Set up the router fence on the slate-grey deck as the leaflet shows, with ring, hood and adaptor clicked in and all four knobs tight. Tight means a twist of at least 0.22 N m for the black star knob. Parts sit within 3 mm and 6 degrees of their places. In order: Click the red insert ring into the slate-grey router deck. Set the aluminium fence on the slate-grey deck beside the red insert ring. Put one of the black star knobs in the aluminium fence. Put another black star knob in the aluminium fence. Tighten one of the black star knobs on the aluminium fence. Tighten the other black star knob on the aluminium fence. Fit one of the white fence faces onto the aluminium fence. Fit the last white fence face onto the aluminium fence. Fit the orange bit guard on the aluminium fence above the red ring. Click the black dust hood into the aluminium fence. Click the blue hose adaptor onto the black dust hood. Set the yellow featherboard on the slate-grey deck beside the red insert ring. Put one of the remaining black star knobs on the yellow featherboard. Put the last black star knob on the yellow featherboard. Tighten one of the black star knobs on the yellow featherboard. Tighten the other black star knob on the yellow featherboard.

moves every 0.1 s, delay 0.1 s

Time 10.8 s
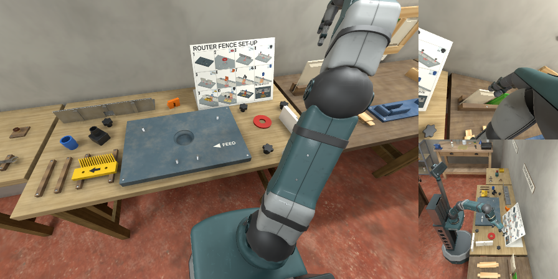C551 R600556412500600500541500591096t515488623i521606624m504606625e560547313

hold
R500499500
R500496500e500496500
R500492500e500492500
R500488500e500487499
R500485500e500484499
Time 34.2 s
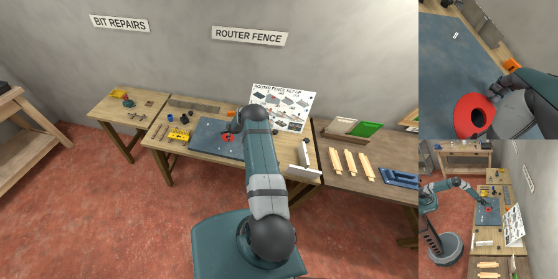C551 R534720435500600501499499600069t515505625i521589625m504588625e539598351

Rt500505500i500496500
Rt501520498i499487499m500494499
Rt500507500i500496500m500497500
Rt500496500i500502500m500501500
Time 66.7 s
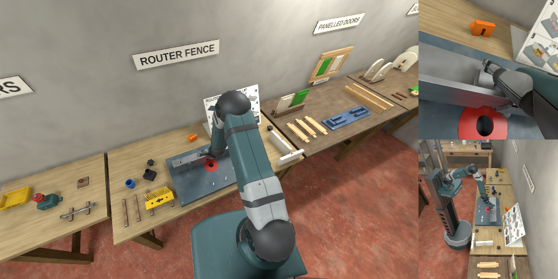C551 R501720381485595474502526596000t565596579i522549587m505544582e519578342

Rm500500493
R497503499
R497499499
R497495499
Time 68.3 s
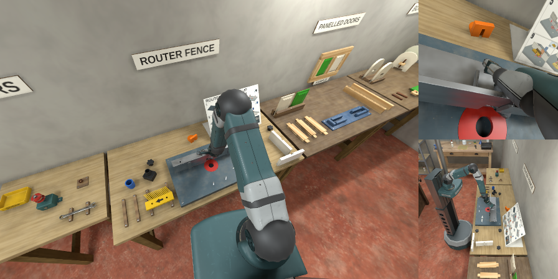C551 R501719380484595472503528596000t565596579i522549587m505544582e519577341

R501504500
R501501500501500500500
hold
R502500499
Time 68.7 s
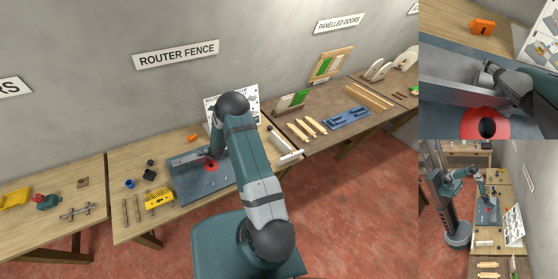C551 R500721380484595473504528596000t564596579i522549587m505544582e518579342

R503499499
R503496499
R504491499
R504488499
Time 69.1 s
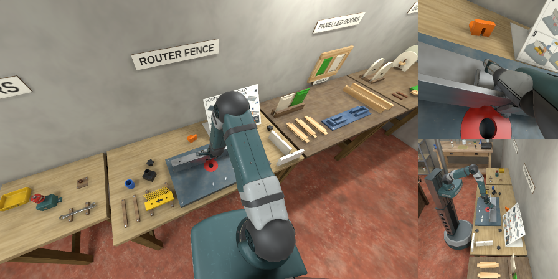C551 R499721380483595473504528596000t564596579i522549587m505545582e518579341

R505487499i500498495
R506490499
hold
R509495500
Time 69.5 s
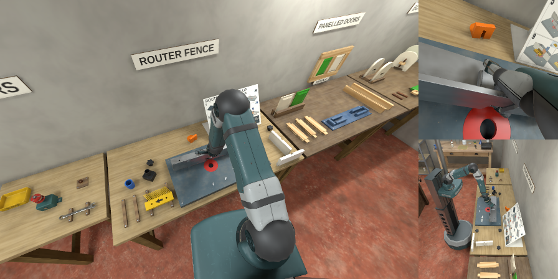C551 R498718379483594471505530595000t564596579i522549587m505545582e517577339

hold
hold
R512495498503496498500
R514494495504494497500
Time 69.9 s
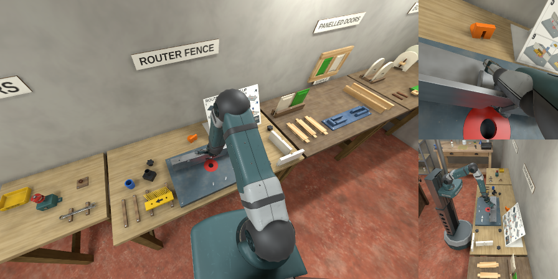C551 R498718379483594471504530595000t564596579i522549587m505545582e517576339

hold
hold
hold
R507498502
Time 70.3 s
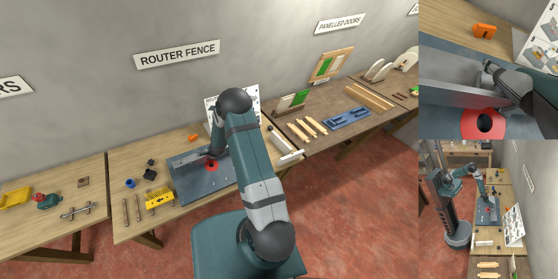C551 R501717379486595473501527596000t565596579i522549586m505544581e519575340

R504498501
R501499502501501500500
R499501503501502501500
R499504502501502501500
